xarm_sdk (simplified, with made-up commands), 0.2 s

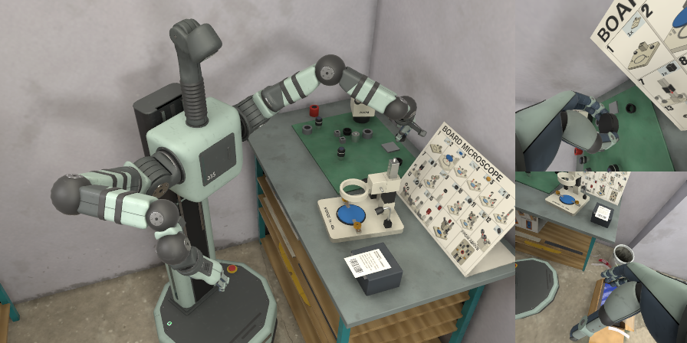R 378 -306 254, -48 5 -88, 71 60 -36, 81, tips 13 -10 103, 18 89 104, 3 90 105, -11 90 102. L 441 559 218, -22 -3 -97, 8 -100 1, 27, tips 12 -19 104, 20 -59 105, 6 -59 105, -8 -37 47. Base. Camera 1007 -756 1209, -53 56 -64, 75 67 -4
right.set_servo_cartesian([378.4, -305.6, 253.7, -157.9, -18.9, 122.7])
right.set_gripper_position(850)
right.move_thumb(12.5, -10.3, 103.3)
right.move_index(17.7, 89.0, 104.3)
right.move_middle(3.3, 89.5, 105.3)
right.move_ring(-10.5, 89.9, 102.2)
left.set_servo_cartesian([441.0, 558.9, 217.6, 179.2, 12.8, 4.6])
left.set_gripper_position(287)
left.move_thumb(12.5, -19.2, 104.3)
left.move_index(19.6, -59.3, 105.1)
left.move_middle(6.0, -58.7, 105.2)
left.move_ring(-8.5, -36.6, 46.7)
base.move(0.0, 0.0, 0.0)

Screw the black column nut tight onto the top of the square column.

right.set_servo_cartesian([378.4, -306.1, 253.7, -158.0, -18.9, 122.7])
right.move_thumb(12.5, -10.2, 103.3)
right.move_index(17.8, 89.0, 104.3)
right.move_ring(-10.6, 89.9, 102.2)
left.set_servo_cartesian([450.4, 534.1, 268.7, 179.1, 12.5, 7.1])
left.set_gripper_position(128)
left.move_thumb(14.7, -40.2, 98.2)
left.move_index(18.9, -49.0, 102.8)
left.move_middle(5.1, -48.2, 101.4)
left.move_ring(-8.4, -36.2, 46.7)
base.move(-0.2, 0.1, 0.0)
